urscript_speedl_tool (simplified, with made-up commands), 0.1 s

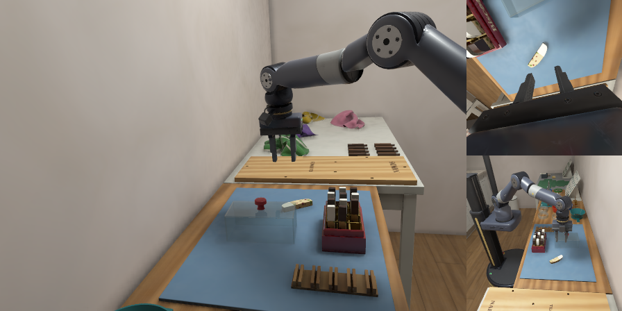R 120 293 981, 5 99 9, -96 2 28, 42. Base. Camera 463, -2 27 96, 100 8 0

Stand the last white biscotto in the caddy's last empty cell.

speedl(in_tool([0.026, 0.010, 0.200, 0.52, -0.35, 1.52]), a=5)
rq_move(158)
set_base([0.000, 0.000, 0.00])
